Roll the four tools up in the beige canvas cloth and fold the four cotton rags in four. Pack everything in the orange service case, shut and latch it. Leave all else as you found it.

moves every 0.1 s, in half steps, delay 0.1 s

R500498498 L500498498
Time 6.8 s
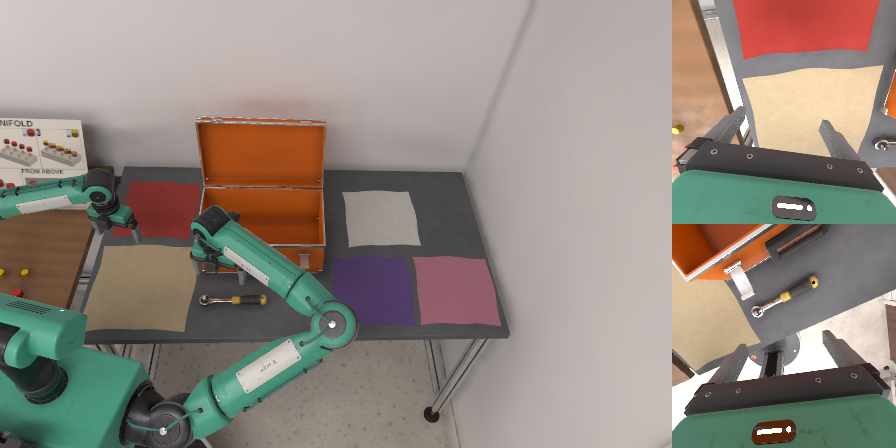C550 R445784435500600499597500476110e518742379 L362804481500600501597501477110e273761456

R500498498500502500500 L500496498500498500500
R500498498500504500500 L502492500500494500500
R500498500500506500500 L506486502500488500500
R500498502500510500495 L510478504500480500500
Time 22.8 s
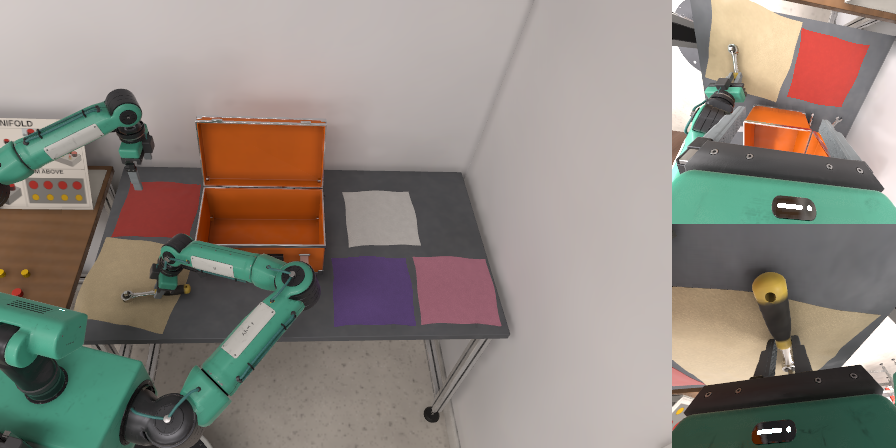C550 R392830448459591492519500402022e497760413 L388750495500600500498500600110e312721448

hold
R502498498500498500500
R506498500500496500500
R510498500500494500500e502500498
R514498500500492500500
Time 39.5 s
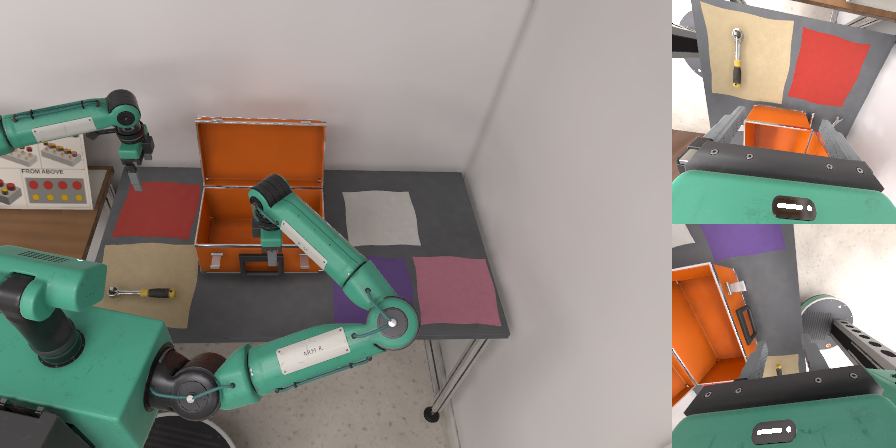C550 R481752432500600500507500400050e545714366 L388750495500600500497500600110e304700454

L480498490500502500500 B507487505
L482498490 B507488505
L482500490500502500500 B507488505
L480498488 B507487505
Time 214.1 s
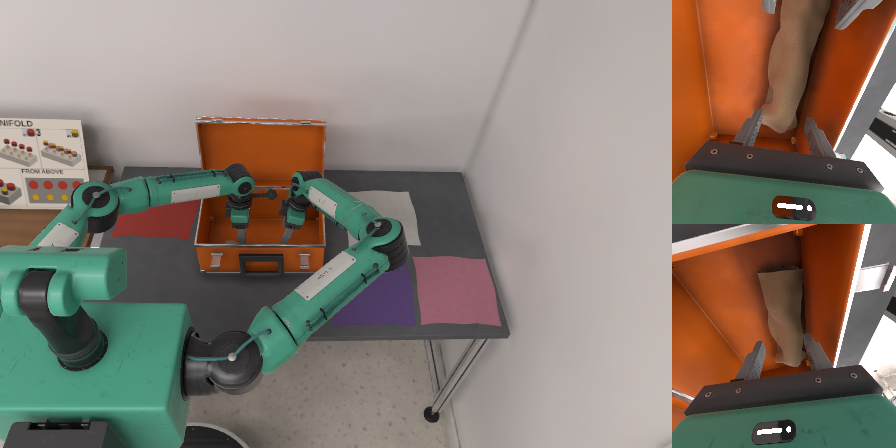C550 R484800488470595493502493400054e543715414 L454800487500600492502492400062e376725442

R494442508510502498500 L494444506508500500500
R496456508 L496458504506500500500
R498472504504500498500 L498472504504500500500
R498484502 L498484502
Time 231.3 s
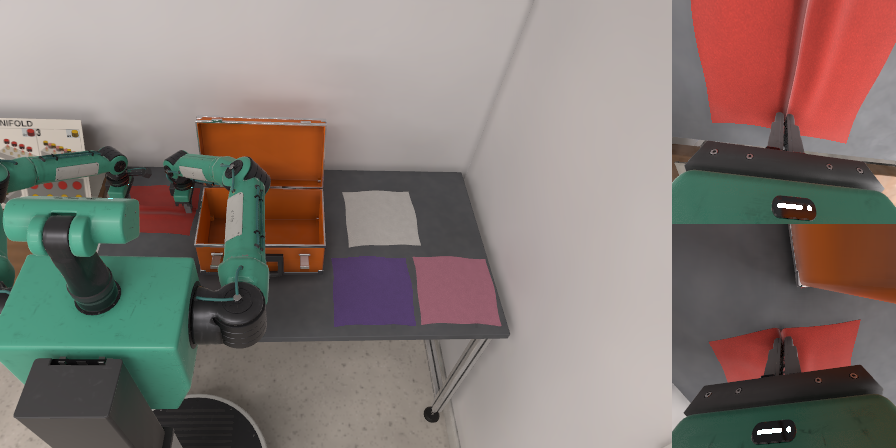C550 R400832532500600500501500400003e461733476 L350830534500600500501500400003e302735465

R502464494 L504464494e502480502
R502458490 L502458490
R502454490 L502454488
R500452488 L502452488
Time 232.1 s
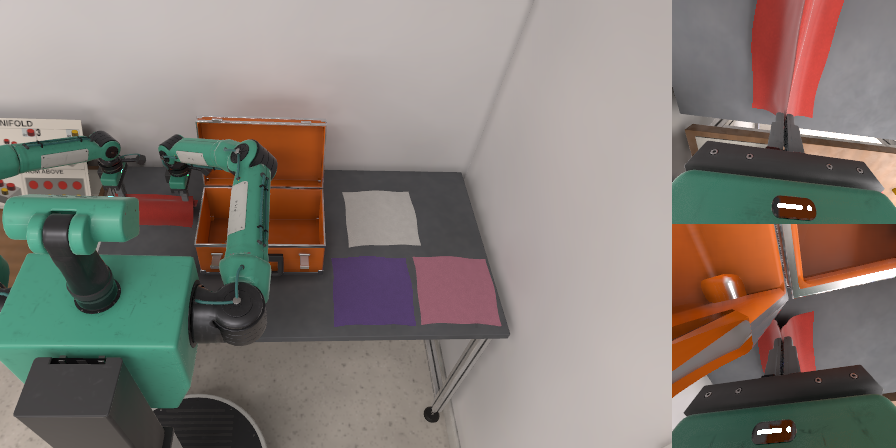C550 R401813529500600500501500400002e466719475 L350811530500600500501500400003e296724462

R502448488 L502448486e494476494
R502456488 L502456488e496484496
R502464490 L502464490e498484496
R502474492 L502476492
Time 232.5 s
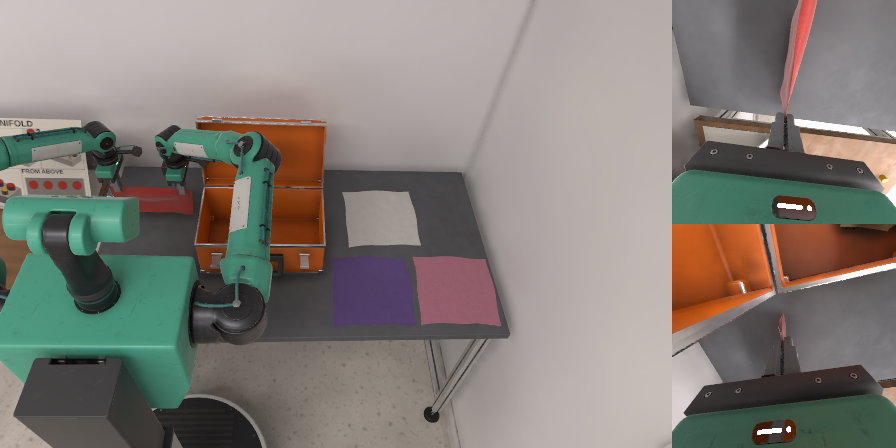C550 R401803527500600500501500400002e468711474 L350801528500600500501500400003e293717459

R502484494 L500484494
R502492496 L502492496
hold
R502498498 L502498498
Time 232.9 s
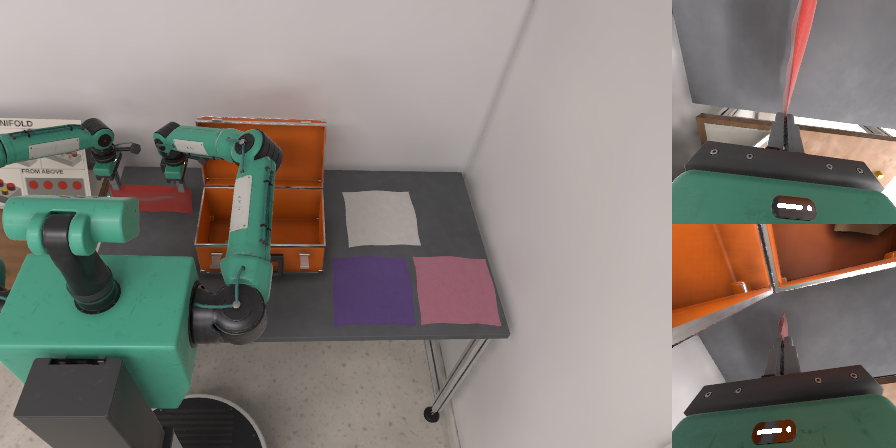C550 R401800527500600499501499400002e469709474 L350798527500600500501500400003e292715458

hold
hold
hold
hold
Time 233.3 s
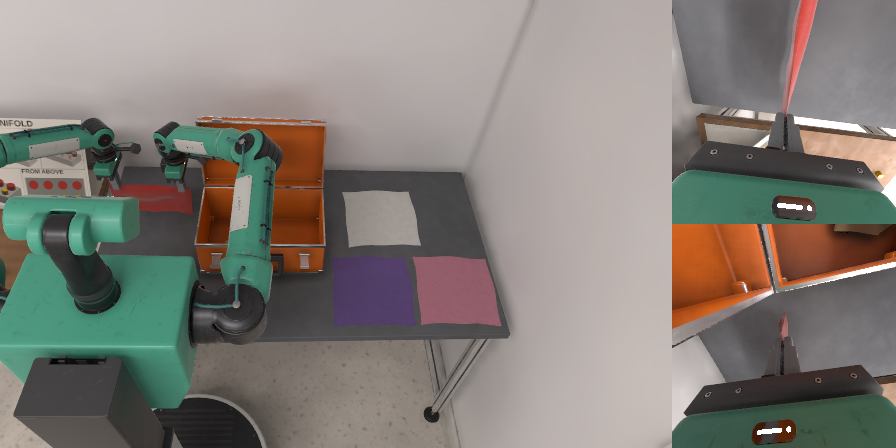C550 R401800527500600499501499400002e469709474 L350798527500600500501500400003e292715458

hold
hold
hold
hold
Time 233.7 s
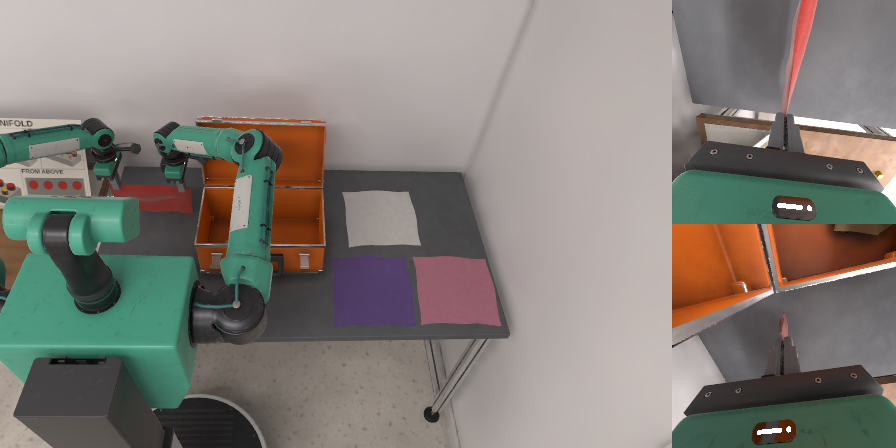C550 R401800527500600499501499400002e469709474 L350798527500600500501500400003e292715458

hold
hold
R502502496502500500500 L502502494502500500500
R502506492504500500500 L502506490
R502512484506500500500 L502512484504500500500
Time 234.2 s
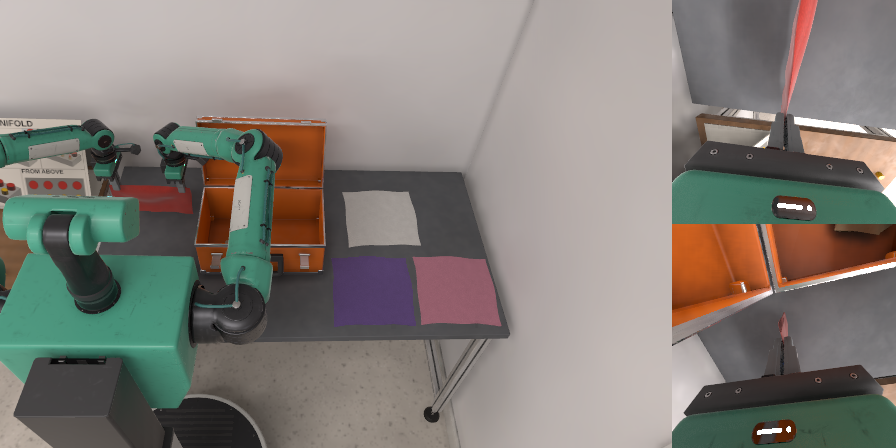C550 R401801526500600500501500400002e469709474 L350799527500600501501501400003e292715458

R502518480508500500500 L503516478508500500500
R503524472512500500500 L501522470512500500500
R503524468514500502500 L501524466514500500500
R501522464514500502500e510500500 L503522464514500500500
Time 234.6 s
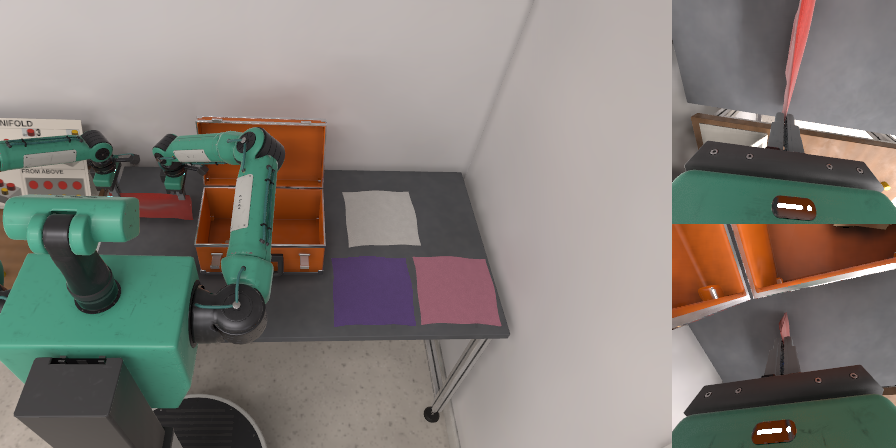C550 R401805522500600508501508400002e471707473 L350804522500600508501508400003e288716456

R503522462516500500500e514504500 L503522462516500500500
R503522462516500500500e506502500 L503520462516500500500
R501522464516500500500e504502500 L501520462516500500500
R501524464516500500500e506516504 L501522464516500500500
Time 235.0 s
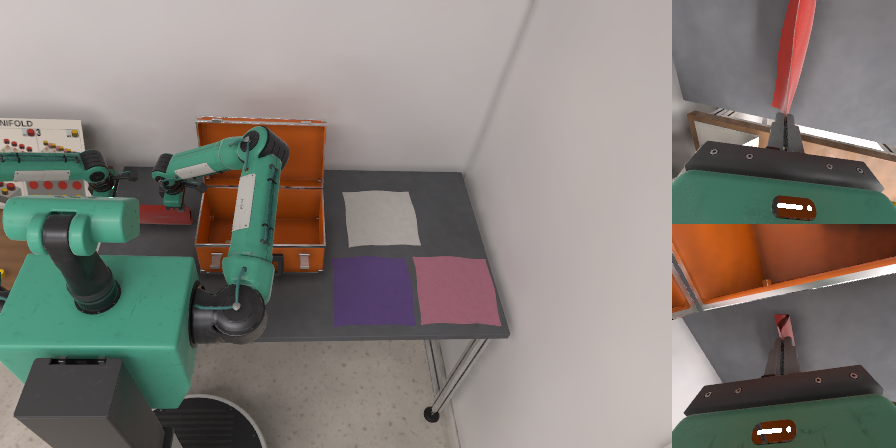C550 R401811514500598519501519402002e473705473 L350809514500598519501519402003e283716452

R503524464516502500500e510526506 L501524464516500500500
R503524466518502500500e510530506 L503524464516500500500e484524490
R503526466518500500500e500524504 L503524466516500500500e476540487
R501526466516500500500e498530506 L503526466516500500500
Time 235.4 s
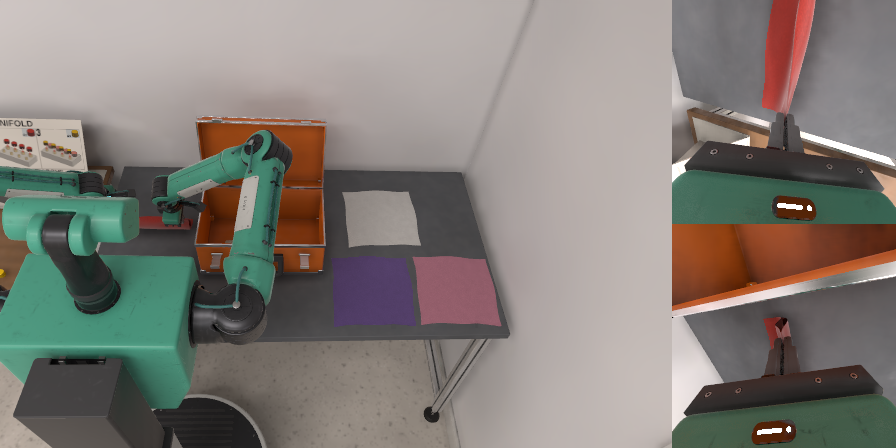C550 R401817507500595532500532405002e475709474 L350815506500595532501532405003e279718449

R501524468516500500500e504538506 L501526466518500500500
R503524468516500500500e500536506 L503524466516500500500
R503522468516500500500 L503522466516500500500
R503520470516500500500 L501520470516500500500
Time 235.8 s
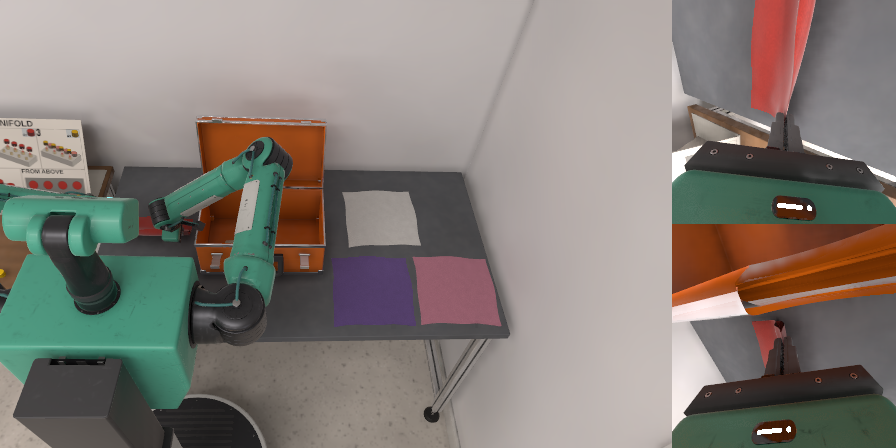C550 R401822500499590543501543410002e476715475 L350820500500590544501544410003e275725446

R501520470516500500500 L501520470514500500500
R503518472514500498500 L503516472514500500500
R503514474512500498500 L503514474514500500500
R503512476510500500500 L503512474510500502500
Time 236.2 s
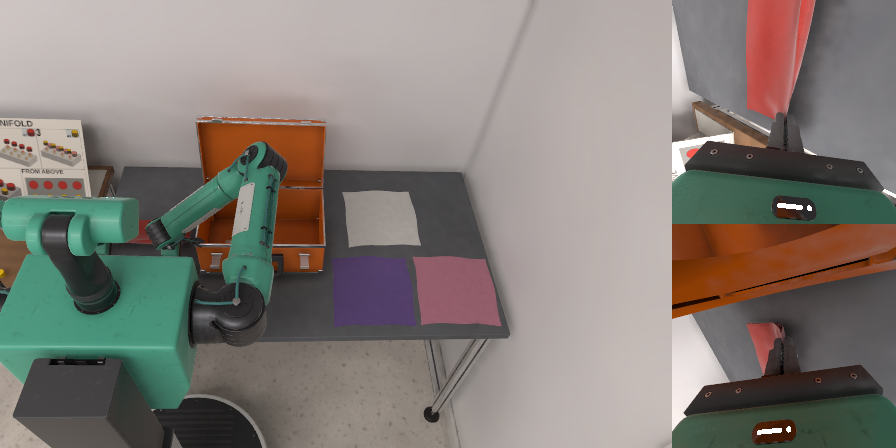C550 R401827494500585553501553415002e472720476 L350825494500585553501553416003e272732444

R503510474510500500500 L503510474508500502500
R503506478 L503506478506500500500
R502504482504500500500 L500502482504500500500
R502502486 L500500486
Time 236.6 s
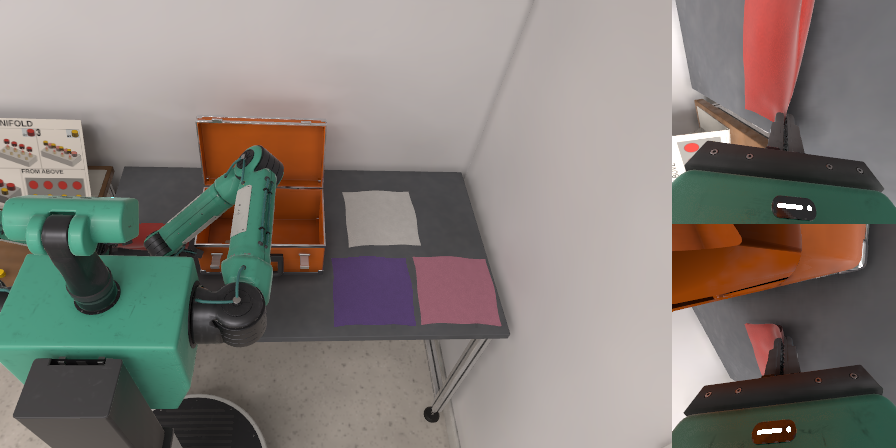C550 R401829489500582558501558418002e470723476 L350827489499581558501558419003e271737443

R502500490 L502500490
hold
hold
hold
R502496500500500500510 L502496500502500500509
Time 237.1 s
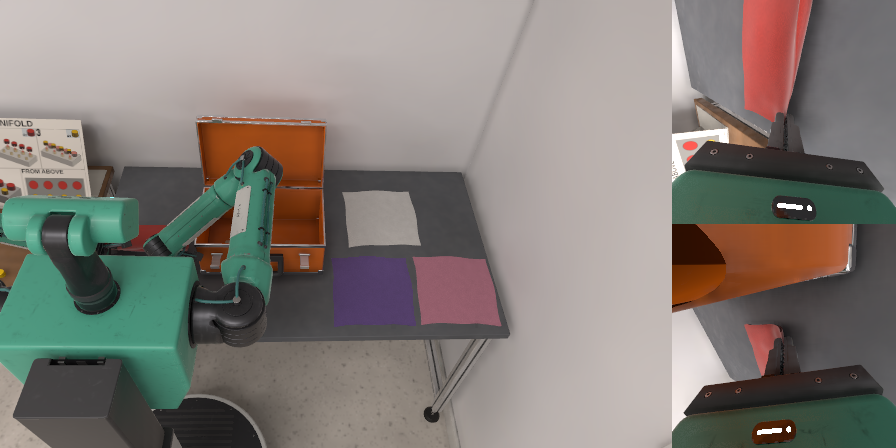C550 R401829488500581558501558419002e469724476 L350828487499581558501558419003e271737442

R502494502500500500517 L502494502502500500517
R500492500 L500492500500500500500
R500494496 L500492496
R502496490e496494500 L502496490
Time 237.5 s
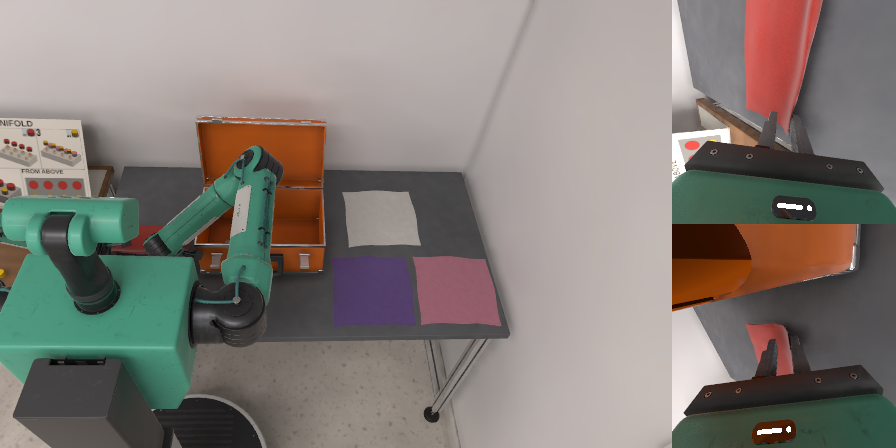C550 R401828488500581558501558419019e470724476 L350827488499581559501559419020e270737442

R502496486 L502496486
R502494486 L502494486
R502490488502500500504 L502490488500500500503
R502482484 L502484484
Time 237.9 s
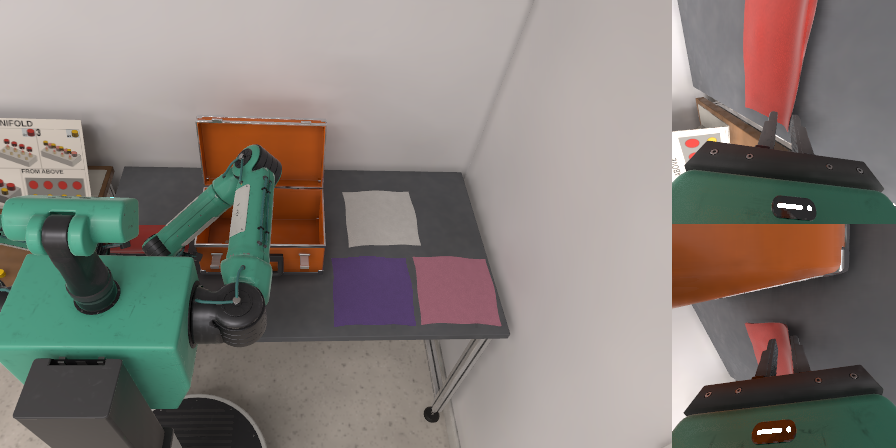C550 R401828486500581558501558419019e469723476 L350826486499581559501559419020e270737441

R501476478498498500500 L503478478500500500503e496484498
R499472478496496498500 L499468468496500500500
R496472482494492496504 L495458460490500500503
R490472492490484492500 L491452454482500500500
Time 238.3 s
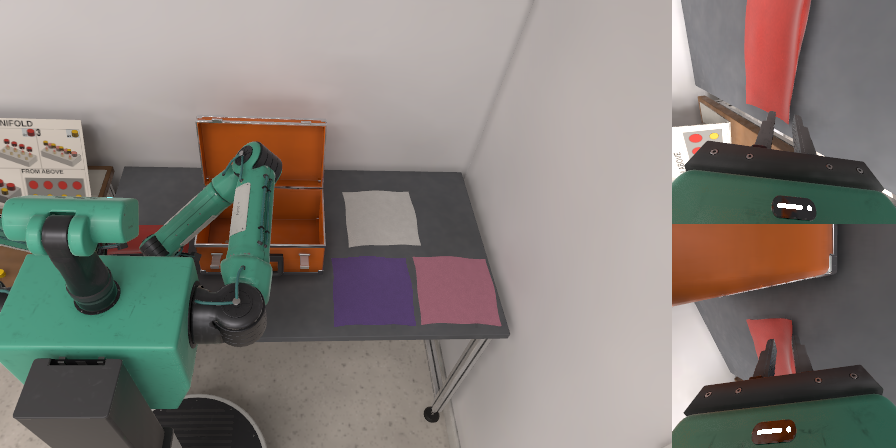C550 R401823482499582558503558418023e469719476 L350821481500582558501558418025e268734440

R486472502486480490500 L487448450476500501504
R486474508484478488500 L483444448472500501500
R486476510482476488504e496458492 L483442444468500499503
R484474510482474488500 L483440442466500499500
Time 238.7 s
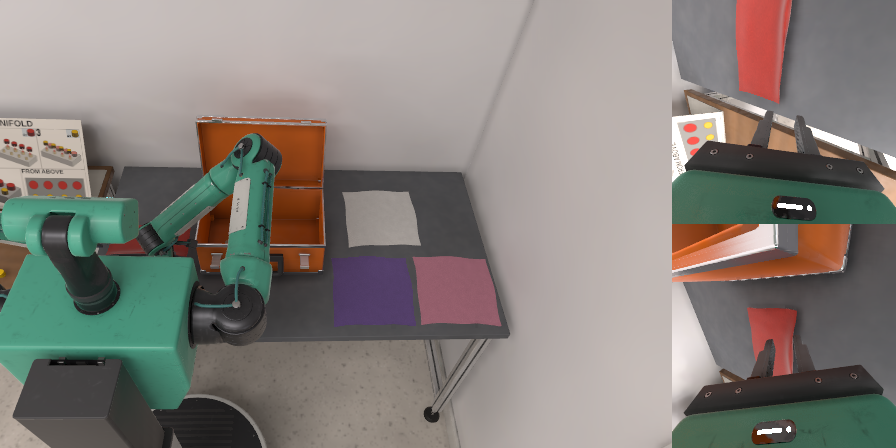C550 R398817482498587549518549415027e469711474 L346811470499590543501543410032e263725433

R482474510482474488503 L483440442466500499504
R484476510482474488500 L483440444468500499500
R486478512484474490500 L483440446468500499500e483466460
R486482512486472492500 L485448452472500501500
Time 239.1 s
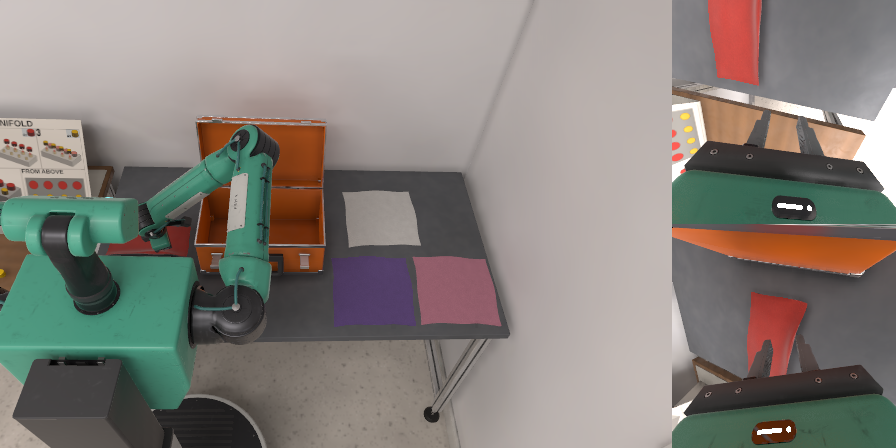C550 R394812485499593536540534415034e468704473 L342798458500598520501520402039e257716422

R484486512488470492503 L489456460476500501503
R484492512490470492500 L493468472484500500500
R484498512492470494500 L496480482490500500500
R484498514492470496500 L498490490
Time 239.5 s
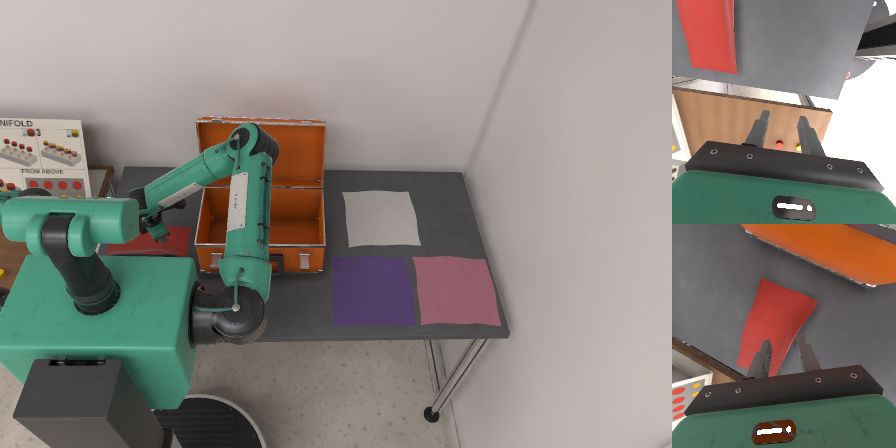C550 R390809488498596527560523423037e467703472 L339788449500600502501502400042e254712416

R486496514492468496504
R486496514492468496500e492514504
R486498512492468496500e490514504
R484498512492468496500
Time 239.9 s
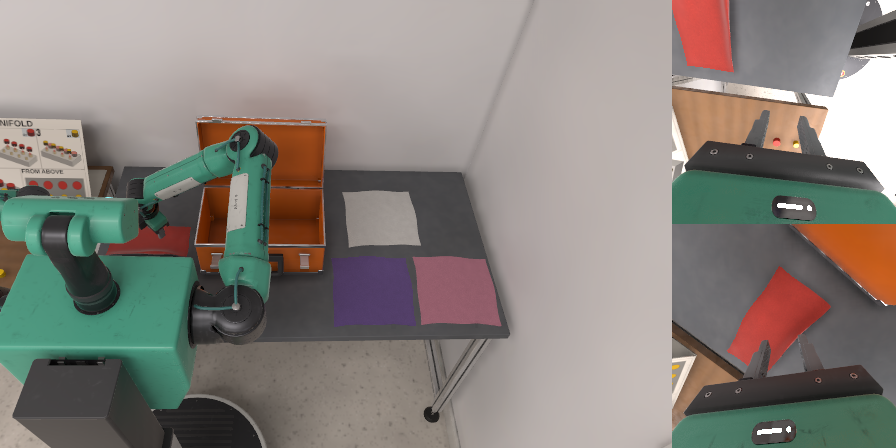C550 R386809491496598520577516438041e467705473 L339787448500600500501500400042e254712415

R484498512494468494503
R486496512494468494500
R486496512492468496500
R484496512492468496500
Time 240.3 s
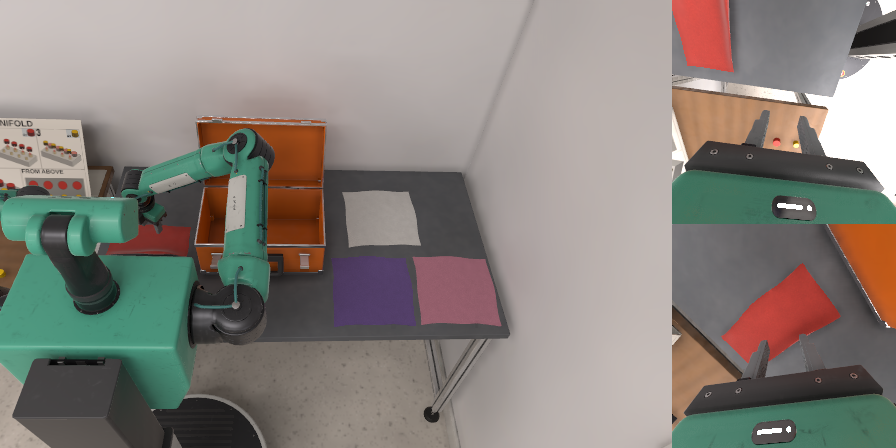C550 R382809494496599513590509458044e465709474 L339787448500600500501500400042e254712415

R484498512492468496504
R486498514492468494500
R486496514492470496500
R488496510492472496500
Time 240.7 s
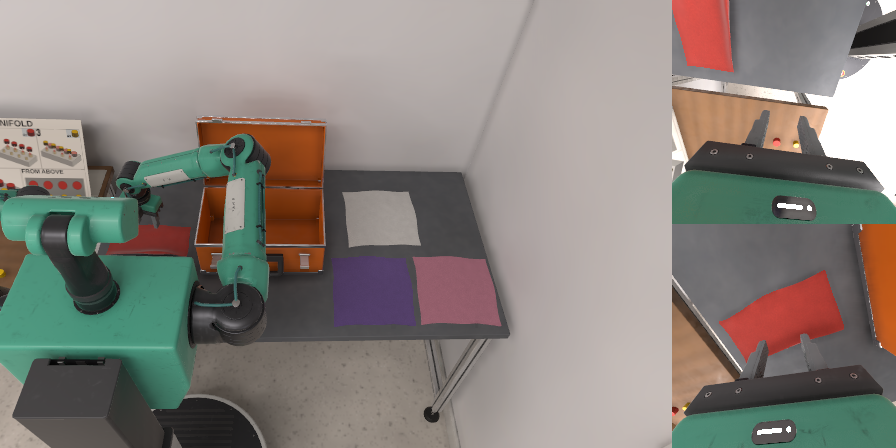C550 R378809498498600505598503481048e462714475 L339787448500600500501500400042e254712415

R492496508494476496500
R494498504496484498500
R496498502500490500500
R500498500500496500500
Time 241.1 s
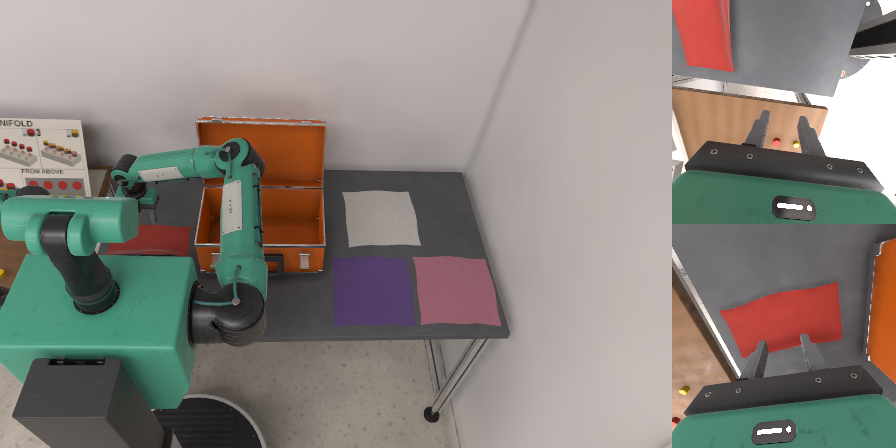C550 R375809500500600500600500499048e458718475 L339787448500600500501500400042e254712415

hold
hold
hold
R502504498
R502514498
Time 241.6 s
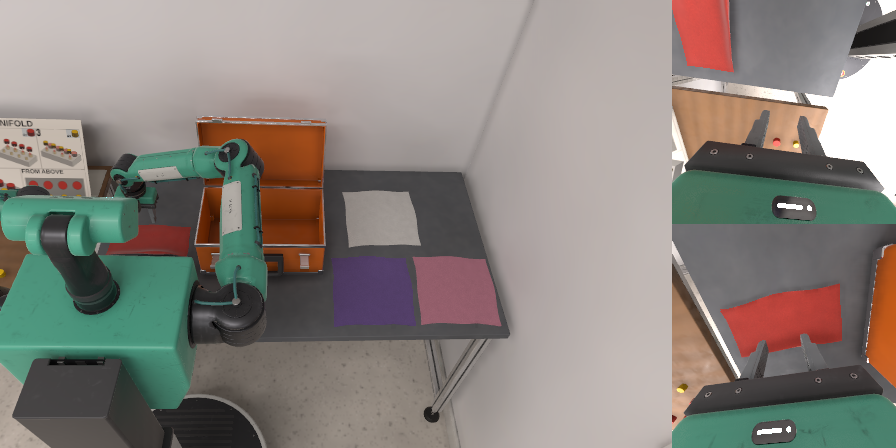C550 R375809500500600500600500501048e458718475 L339787448500600500501500400042e254712415

R502528496
R504542494
R504552494
R502560494
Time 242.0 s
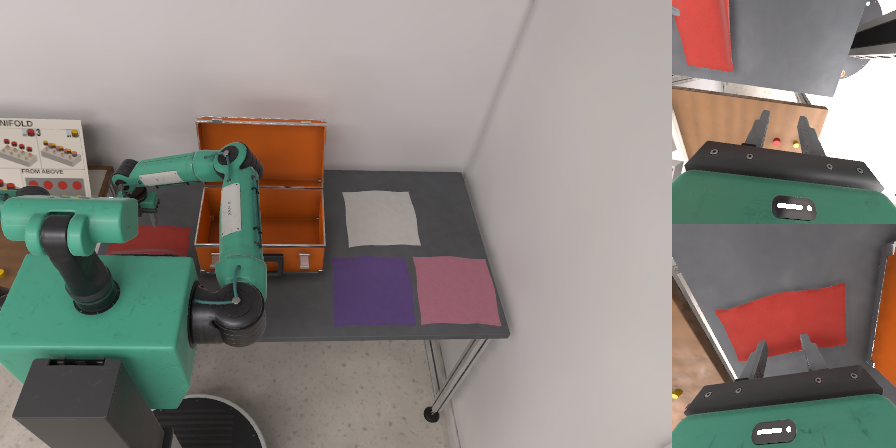C550 R375815500500600500600500501048e457722475 L339787448500600500501500400042e254712415

R502558494e482534500
R502550494
R502536496
R502528496
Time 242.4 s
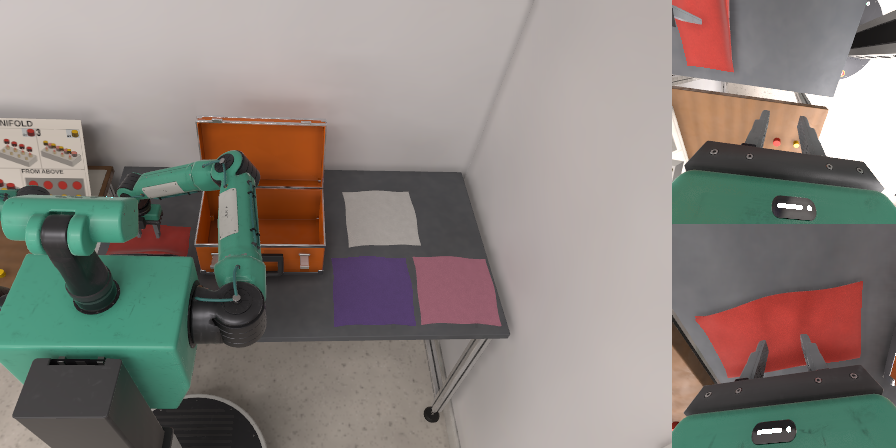C550 R375828499500600500600500501048e455729475 L339787448500600500501500400042e254712415

R502518498
R502512498
R502506498
R502504498
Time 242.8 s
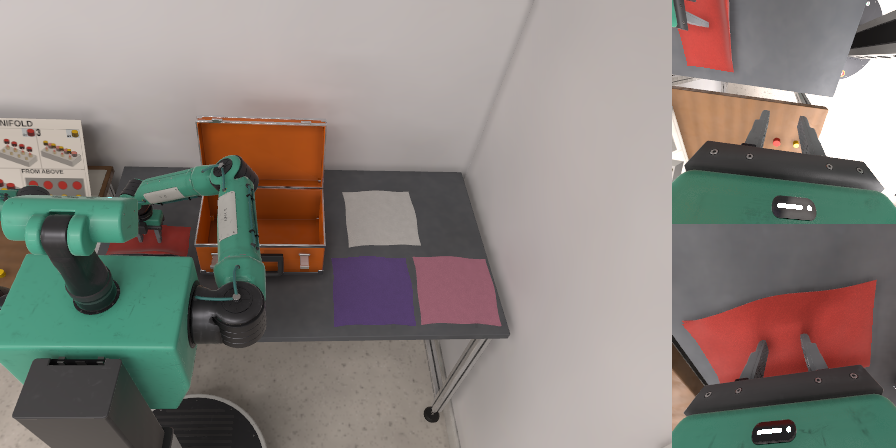C550 R375832499500600500600500501048e454732475 L339787448500600500501500400042e254712415

R502506498
hold
hold
R502506498500500500494
hold
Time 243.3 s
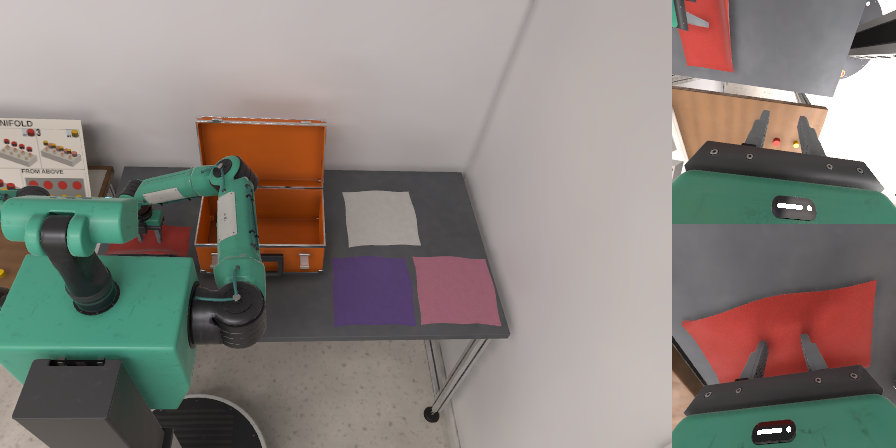C550 R375832499500600500600500501048e454732475 L339787448500600500501500400042e254712416

hold
hold
R504506498500500500493
hold
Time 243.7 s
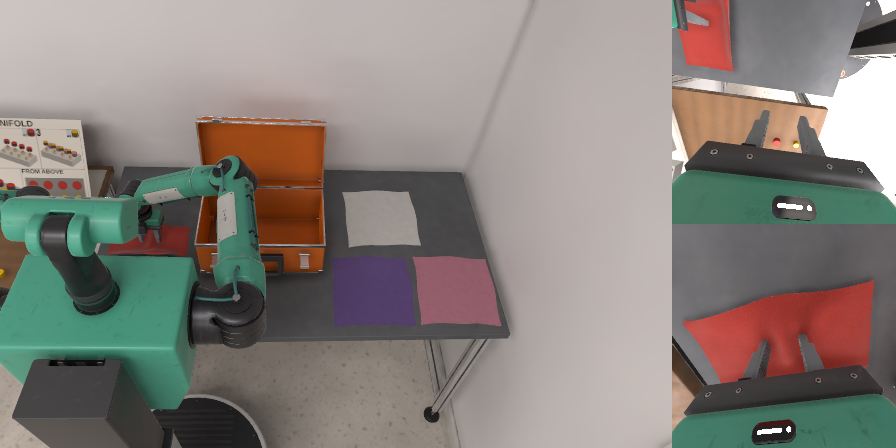C550 R375832499500600500600500501037e453732475 L339787448500600500501500400042e254712416

hold
hold
R502506496500500500493
hold
hold
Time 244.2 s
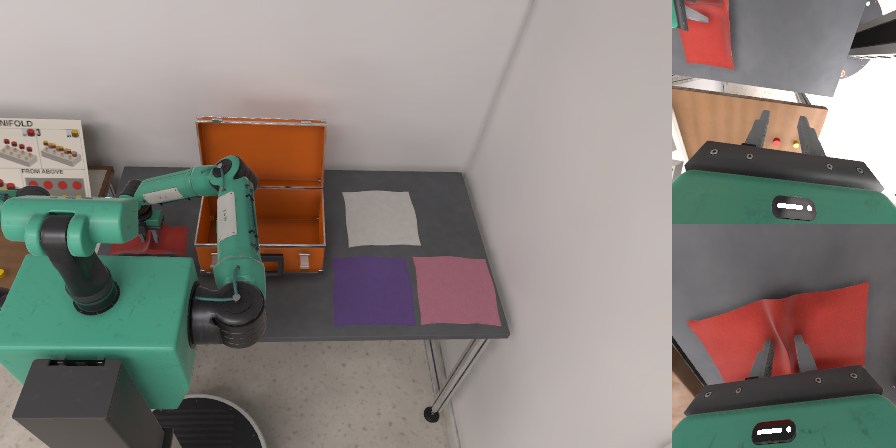C550 R375832499500600500600500501031e453732475 L339787448500600500501500400042e254712416

hold
R502506496500500500493
hold
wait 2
R504506498500500500492
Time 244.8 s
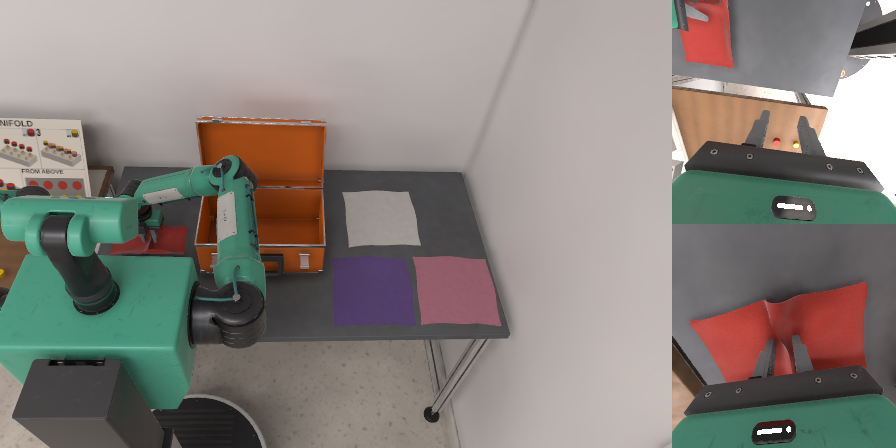C550 R375832499500600500600500501025e453732475 L339787448500600500501500400042e254712416

hold
hold
hold
R504506496500500500493
hold
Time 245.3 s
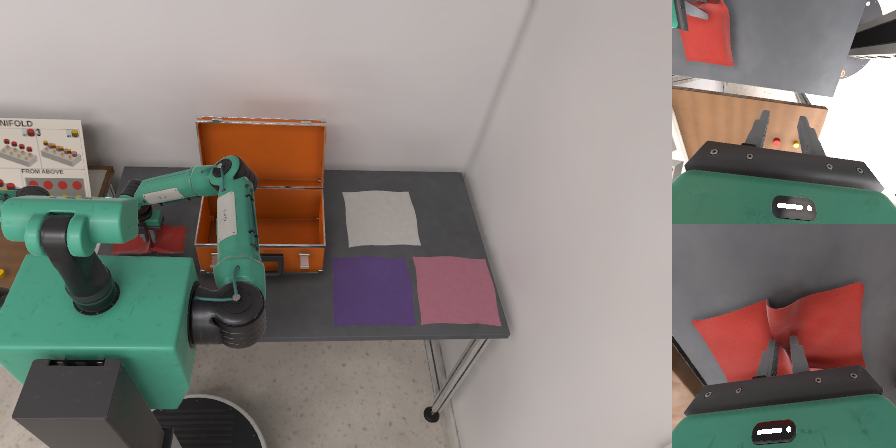C550 R375832499500600500600500501012e453732475 L339787448500600500501500400042e254712416

hold
hold
R504506498500500500494
R504506498500500500494
hold
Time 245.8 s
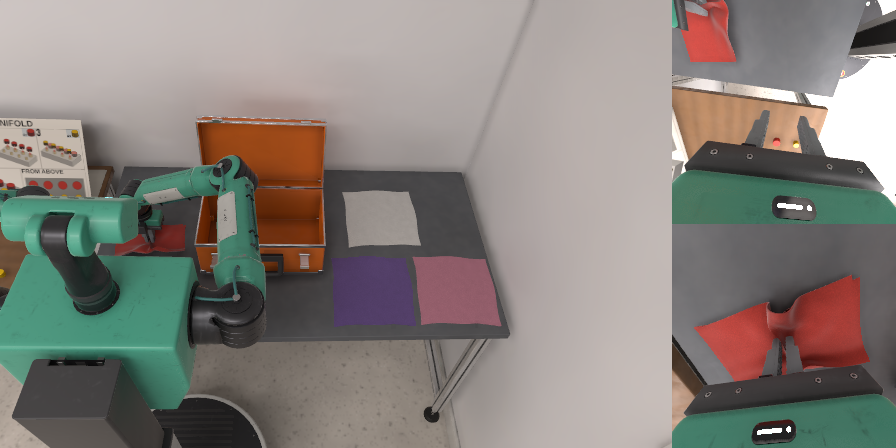C550 R375832499500600500600500501007e454732475 L339787448500600500501500400042e254712416

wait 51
R504502496
R504498496
R502490498
R502480496500500500490
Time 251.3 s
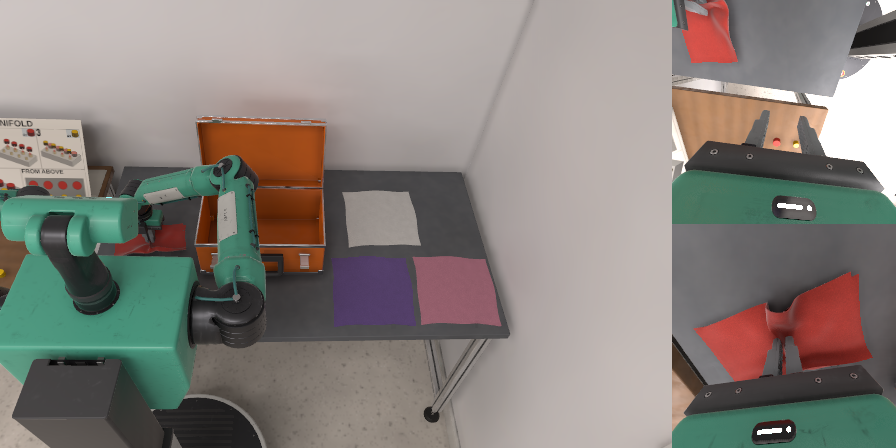C550 R375832499500600500600500501006e454732475 L339787448500600500501500400042e254712416

R502468496
R504460498
R506454500
R508452500
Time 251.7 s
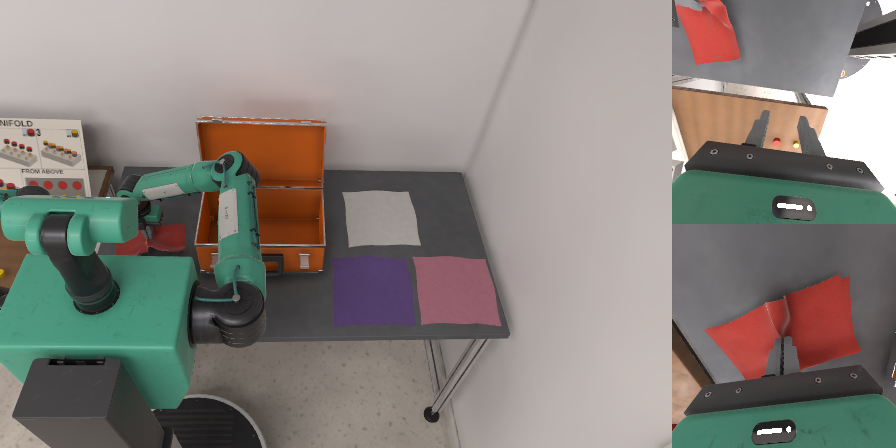C550 R375826499500600500600500501002e455728475 L339787448500600500501500400042e254712415

R508446502
R508442502
R510440502
R510442502
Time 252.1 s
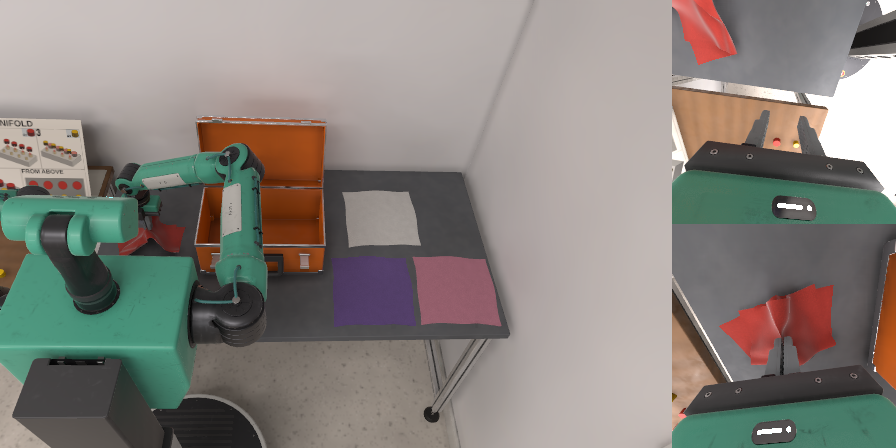C550 R377815500500600500600500501002e459721475 L339787448500600500501500400042e254712415

R510440502e510466496
R510442502e506468496
R508448500e508474496
R508456500
